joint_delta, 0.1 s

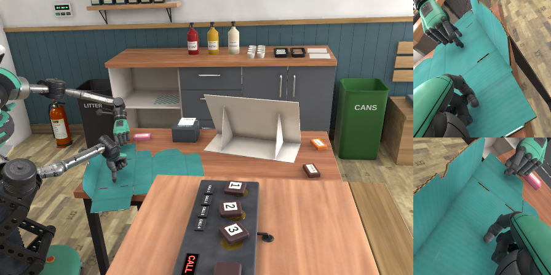R joints 65 35 -69 85 91 -62 -50, 505 -45 11, 1 0 -100, 4 100 0, 42, tips 15 8 118, 15 86 119, 6 44 74, -10 40 66, -22 39 60. L joints 67 55 -74 74 122 -67 -87, 507 242 1, 1 -13 -99, 1 99 -13, 31, tips 16 -15 107, 16 -77 107, 6 -44 74, -10 -40 66, -22 -39 59. Torso joints 239. Base. Camera 718 -1450 814, 11 90 -43, 99 -15 -5

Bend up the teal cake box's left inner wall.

R492491490479494502488498t499501500i501498501m500500501r500501500l500500500 L518497490518471504537497t500497498i500500500m500500500r500500500l500500500 T499 B500500500
